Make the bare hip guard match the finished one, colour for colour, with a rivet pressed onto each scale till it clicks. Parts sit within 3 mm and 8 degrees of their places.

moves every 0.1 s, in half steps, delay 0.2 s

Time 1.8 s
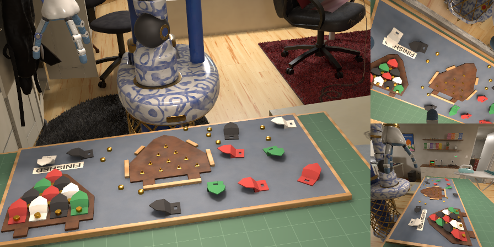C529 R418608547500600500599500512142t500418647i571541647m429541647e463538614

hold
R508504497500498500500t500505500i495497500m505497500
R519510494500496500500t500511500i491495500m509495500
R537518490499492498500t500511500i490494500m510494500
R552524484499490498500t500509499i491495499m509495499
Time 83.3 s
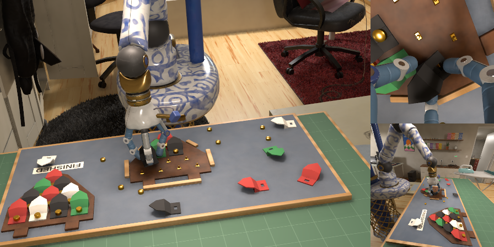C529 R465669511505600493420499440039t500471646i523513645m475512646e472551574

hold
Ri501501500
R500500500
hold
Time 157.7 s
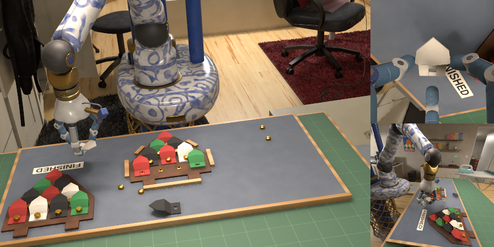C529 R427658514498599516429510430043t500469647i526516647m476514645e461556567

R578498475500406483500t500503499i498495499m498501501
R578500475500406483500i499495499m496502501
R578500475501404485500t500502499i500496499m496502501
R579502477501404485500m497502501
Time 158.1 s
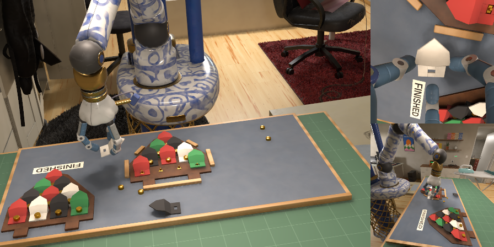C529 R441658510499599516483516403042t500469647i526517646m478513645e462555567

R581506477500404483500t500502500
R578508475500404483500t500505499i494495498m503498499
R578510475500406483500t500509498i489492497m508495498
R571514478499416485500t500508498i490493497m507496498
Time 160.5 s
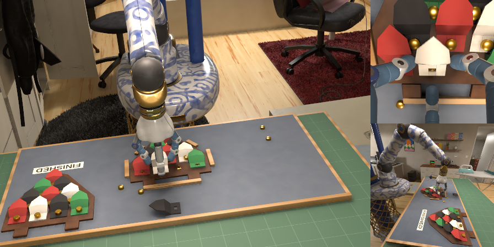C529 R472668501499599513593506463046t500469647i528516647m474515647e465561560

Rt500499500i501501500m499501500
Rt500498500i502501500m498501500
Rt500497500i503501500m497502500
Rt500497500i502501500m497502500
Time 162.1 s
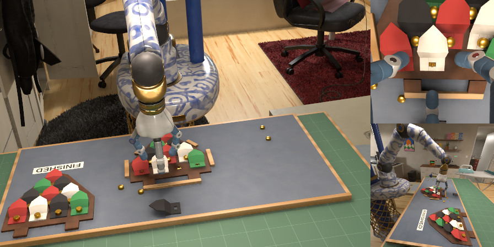C529 R473663499500599512595504468062t500461647i534520647m466519647e464560561

R513492432490420482500
R513498426489412480500
R513500421485408482500
R513504421483408482500
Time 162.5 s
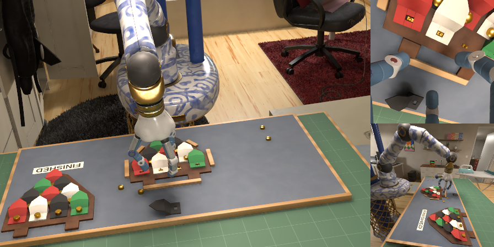C529 R475661488505599509599494514062t500461647i534520647m466519647e461565557

R515508425482410483500
R513512432480420486500
R510516442482434489500
R507518459487454494500
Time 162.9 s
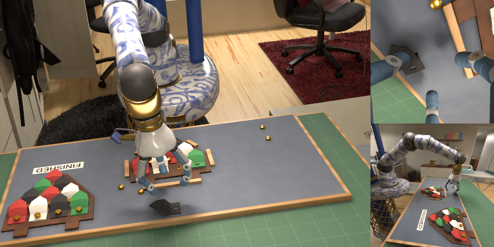C529 R478662472513599505568487572062t500461647i534520647m466519647e456578547

R505518477492474496500
R503512490495488498500
hold
hold
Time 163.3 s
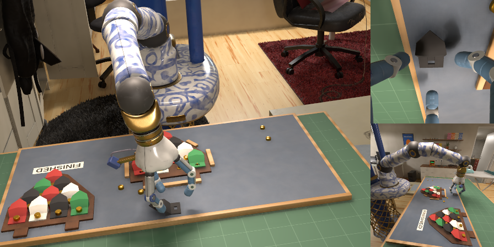C529 R480666464517599502543491590062t500461647i534520647m466519647e456589542

hold
R503512501t500505500i495497499m505498500
R504526501
R504524501t500505500i495497500m504497500
R503514501t500502500i499499500m501499500
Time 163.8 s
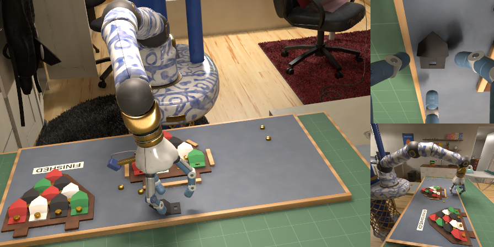C529 R480667464517599501543492590060t500462647i533519647m467519647e456589542

Rt500509498i489494497m511493497
Rt500502500i498499500m502499500
Rt500506498i492495497m508496497
Rt500513496i486489494m513493495
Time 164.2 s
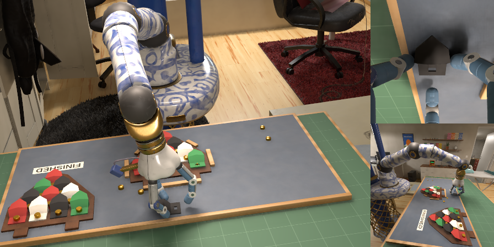C529 R481670464517599501543491590044t500469646i526516646m475514646e456590541

R500498500t500512496i487490494m512493495
R500488500t500510497i491490496m506496498
R499474503503504501500t500506498i496490498m497501502
R501460515505518502500t500504499i499491499m493504503
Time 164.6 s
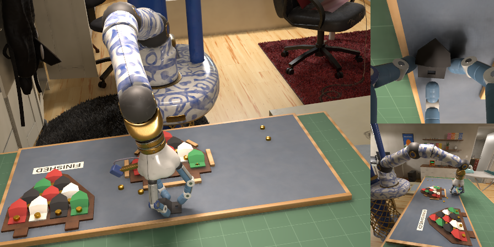C529 R481670464517599501543491590034t500471646i523518645m485509642e456590541

R505454532508536506500t500503499i501492499m493504503
R506458555516562509500t500502500i500494500m494504503
R508472573520584514500i500496500m495503502
R511486581521594518500t500502500i499497500
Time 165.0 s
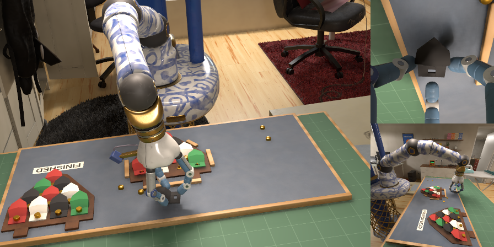C529 R481662469515599502559489580040t500469646i526516646m480511644e457580546

R512494585521598518500i498498499m497502500e540436543
R510500585518598521500t500501499
R510504583516596522500i498498499m498501500
R509510575513588521500i499498500
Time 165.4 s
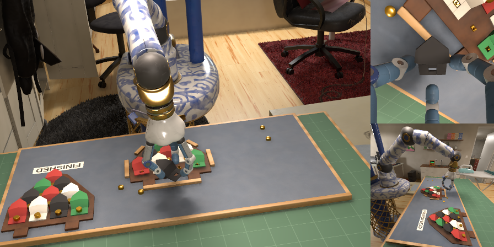C529 R483660486506599508597492523044t500469647i527516647m476514646e464566556

R507518563511576520500t500503499i497497499m501499500
R505524539506546513500t500507499i493495498m506497499
R503526516504518505500t500509498i490493496m509495497
R499518504t500507498i491493497m506497498
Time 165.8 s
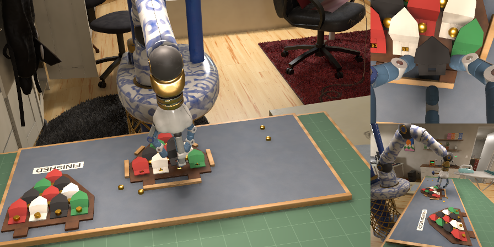C529 R484662501499599514593506464044t500469646i527516647m475514646e470560561

Rt500505499i495493498m501499500
Rt500504499i497493499m497502501
Rt500503499i499494499m496502501
Rt500502499i500496499m495503501
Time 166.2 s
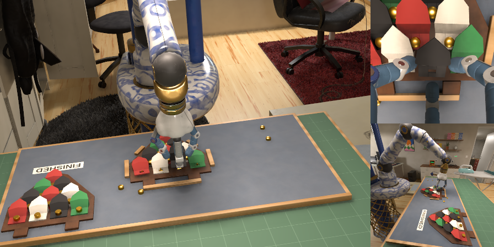C529 R484665502498599515592508461038t500470646i525517646m481511644e471561560

R502506499504496501500m496502501
R500514500507492502500i499497499
R499514498506492500500t500502500m498501501
R499508498
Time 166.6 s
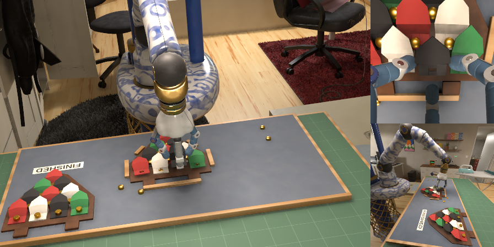C529 R484666502498598517593509463043t500469646i527516646m476514645e471563558

Ri497497499m500500501
R502502499
Ri498498500
R500500500m499500500
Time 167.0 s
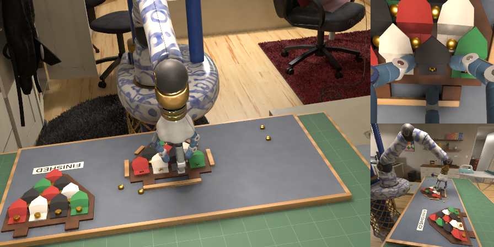C529 R484668501497598519593509466045t500469647i527516646m475514646e471564557

hold
R498500501499506503500t500501500m499501500
R499500498499510504500
hold
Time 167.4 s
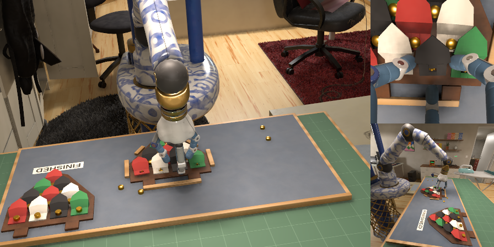C529 R484668501497598519593509465045t500469647i527516647m475514647e471564557

hold
Rt500502499
hold
Ri499499500
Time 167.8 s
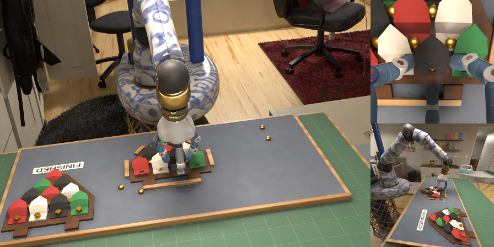C529 R484668501496598519592511462045t500469647i527516647m475515647e472564557

Rt500501500
Rt500499500i501500500
Rt500498500i501501500m499501500
Rt500498500i502501500m498501500
Rt500497500i502501500m497502500
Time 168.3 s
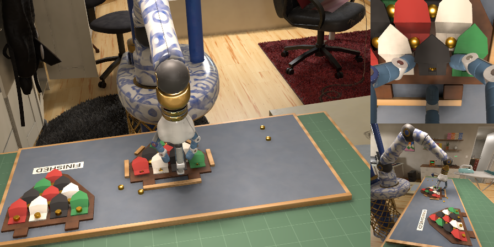C529 R484668501496598519592511462047t500468647i528516647m475515647e472564557

Rt500497500m496502500
Rt500498500
hold
Rt500501500
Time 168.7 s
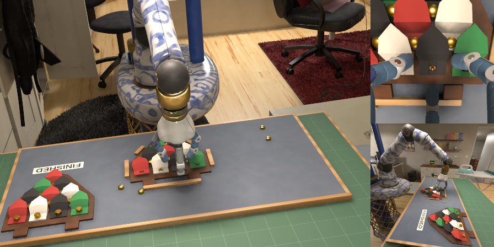C529 R484668501496598519592511462052t500465647i530517647m472517647e472564557

hold
hold
hold
hold
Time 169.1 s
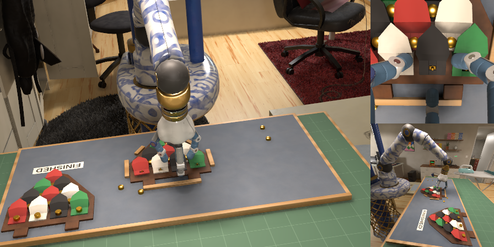C529 R484668501496598519592511462054t500465647i530517647m470517647e472564557

R498496501t500496500i504502500m496502500
R498492501
R500484500
R498480501497500499500
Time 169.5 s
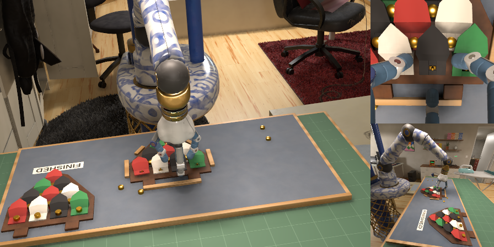C529 R484667501496598519592511462057t500463647i532518647m468518647e471564558

R486474496487500498500
R474472492475500496500
R474476492473500495500
R479484494480500496500
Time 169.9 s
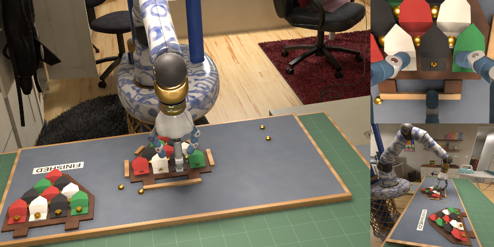C529 R482663500497599513592507461062t500461647i534519647m466519647e469559563

R490492495489500499500
hold
R500498500
hold
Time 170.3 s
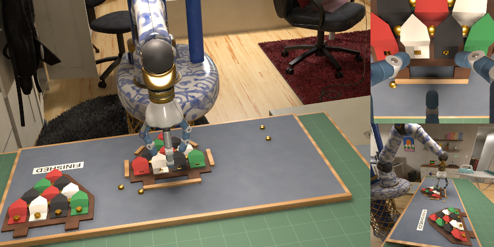C529 R478660499500600501592500461062t500461647i534519647m466519647e468555567

R498500501t500503500i497499500m503499500
R491504499497500499500t500506499i492496498m507496499
R480508496496500499500t500502500i497499500m502499500
R461514492491500499500
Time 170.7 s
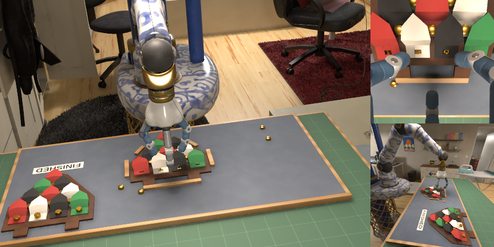C529 R478660499500600500592500461059t500463647i533519647m467519647e467555567

R446520489489500498500t500499500i502501500
R434524487487500498500
R432526487485500499500
R455526492
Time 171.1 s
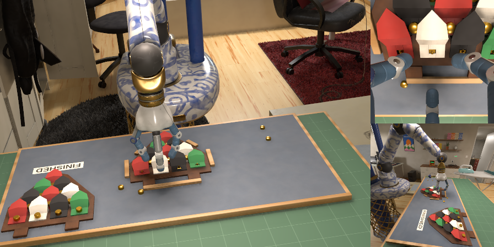C529 R469664497501600494592496461055t500464647i531518647m469518647e463555567

R480522498
R497514499
hold
R500500500
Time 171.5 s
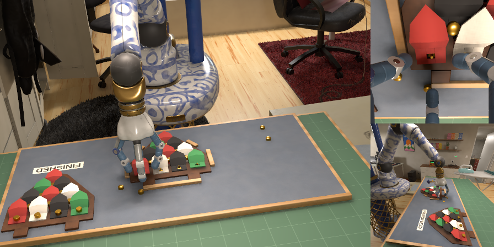C529 R462669495502599488592494461056t500464647i531518646m469518647e460556566

hold
Rt500503500i498499500m502498500
Rt500505500i496498500m504497500
R501500502t500505500m504497500
Rt500505500i496498500m505498500
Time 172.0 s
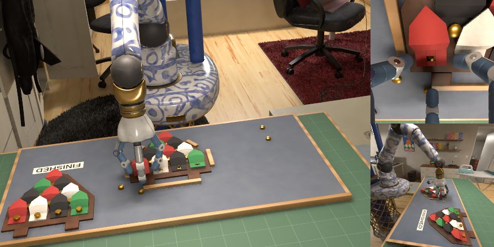C529 R462669495502599488592494461053t500466647i530518646m470517647e460556566

R500500500t500504500i496498500m505498500
Rt500503500i496498500
Rt500503499i497498499m504498499
Rt500501500i499499500m501499500
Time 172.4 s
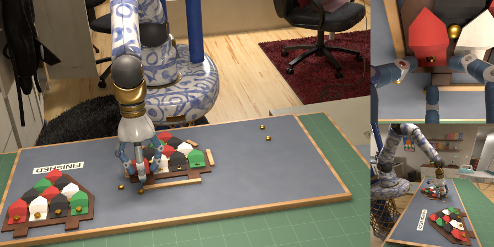C529 R462669495501599488592494461040t500472647i525515646m476514647e460556566

hold
Rt500496501i503502501m496502501
R500498500t500491500i507504500m492505500
R500496500i507504500
R500490500
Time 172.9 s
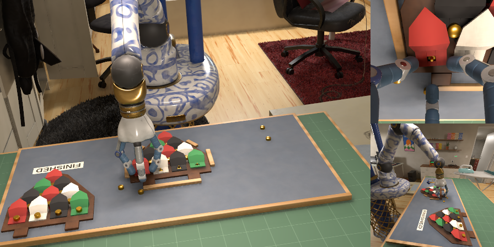C529 R462669495501599488592494461041t500471647i525515647m475514647e460556566

R500482500t500498500m498501500
R497470499507498502500
R497460497515498501500
R496466495518500502500
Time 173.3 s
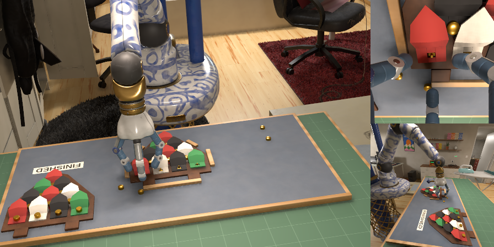C529 R461666495501599490592495461055t500464646i531518646m469518647e460555567

R496478495515500501500
R497490497
hold
hold
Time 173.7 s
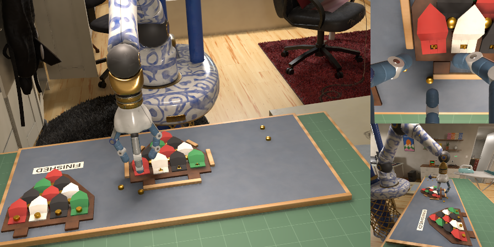C529 R461660494500600500592500461055t500464646i531518646m469518647e460557565

hold
Rm499500500
Rt500493502i506503502m494503502
Rt500480504i519511504m481511504
Rt500466502i531518502m469518502
Rt500462498i532519498m467519498
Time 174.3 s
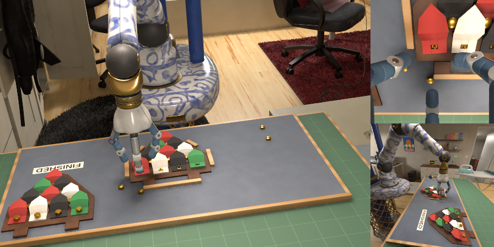C529 R461660494500600500592500461063t500460648i534520648m466520648e460557565

Rt500475497i522513496
Rt500487497
Rm496502498
hold
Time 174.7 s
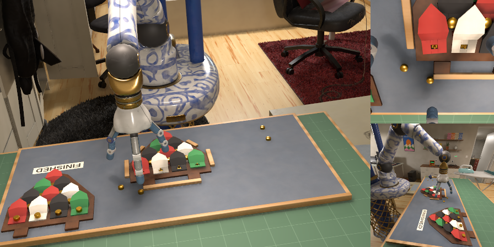C529 R461660494500600500592500461142t500419647i569540647m430540648e460557565

Rt500506500i498499500m502499500
Rt500513500i493496500m507496500
Ri490494500m510494500
R497500499500502500500t500509499i491494499m509495499
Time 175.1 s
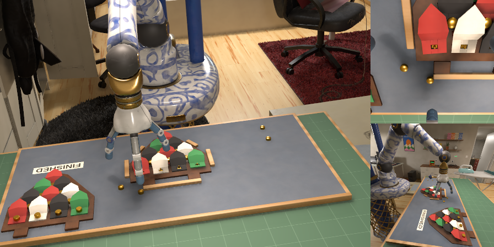C529 R461660494500600500592500461142t500422647i569540647m431540647e460557565

R497500497500506500500t500506499i491495499m509495499
R495502498500508500500t500505500i491494500m510495500
R495502498500508500500t500505500i489494500m511494500
R492502496500508500500t500506500i489494500m511494500
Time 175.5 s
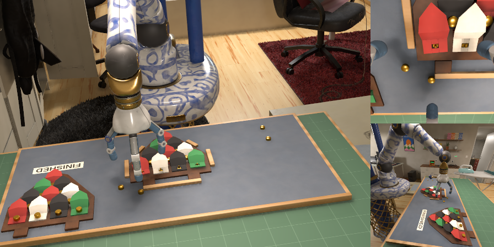C529 R460661494500600500591500458112t500435646i555532646m445532646e460557565

R492502494500510500500t500507500i490494500m510494500
R491504492500514500500t500508500i490494499m510494500
R491504492500514500500t500508500i490494496m510494496
R489506493500516500500t500508500i490494492m510494492
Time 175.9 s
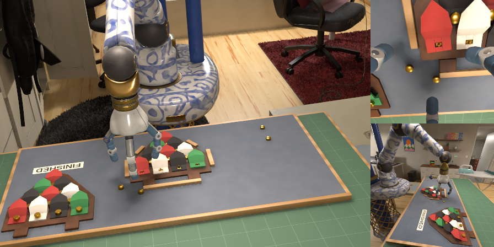C529 R459661493500600500588500453090t500442647i544525647m456526647e460558564

R487506492500518500500t500509500i489494488m510494488
R484508491500520500500t500510497i490494490m510494490
R484510491500520500500t500512492i490494494m510494494
R483512489500522500500t500512489i491495498m509495498
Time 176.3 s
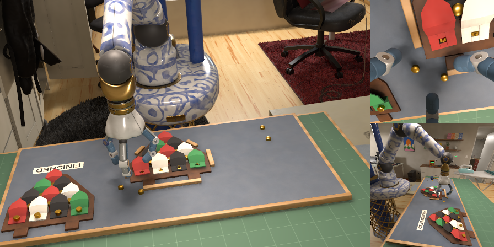C529 R456663491500600500580500441058t500455646i528516635m471517635e459560562

R483512489500522500500t500512489i495497499m505497499
R483514489500522500500t500510494i495497500m505497500
R487516492500520500500t500507497m503498500
R489516491498516501500t500506499i498499500
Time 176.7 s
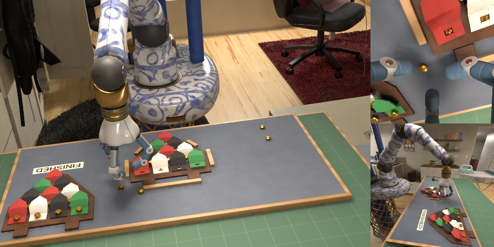C529 R452665489500600501570500428035t500470633i520512633m479512633e459563559

R489516493498512501500t500505500
R492516496500510500500t500504500
R495514498500508500500i498499499m502499499
R497512499t500504498i495497497m505497497
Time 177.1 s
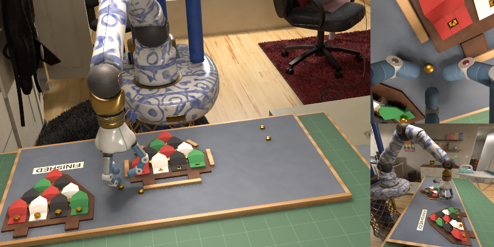C529 R450669487500600500562500422027t500477633i518510633m482510633e458565557

R497512499500502500500t500501500i501500500m500500499
R497510499500502500500i502501501m498501501
R497508499
R500504500m499501501
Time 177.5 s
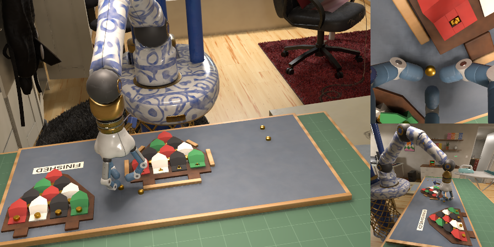C529 R450671487500600500560500420023t500479632i516509631m484509631e458566556

hold
hold
R500500500
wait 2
R498512501t500503500i498499500m502498500
R496524499t500505500i496498500m504497500
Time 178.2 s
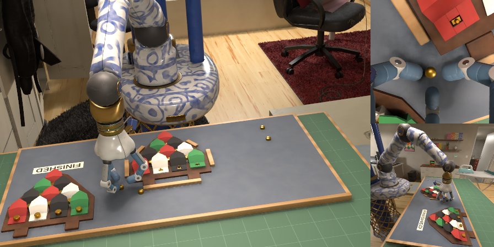C529 R450672487500600500560500420026t500479633i518510633m482511633e458567555

R496522499t500505500i496498500m504497500
R497512499t500504500i496498500m505498500
Rt500504500i496498500m505498500
Ri496498500m504498500
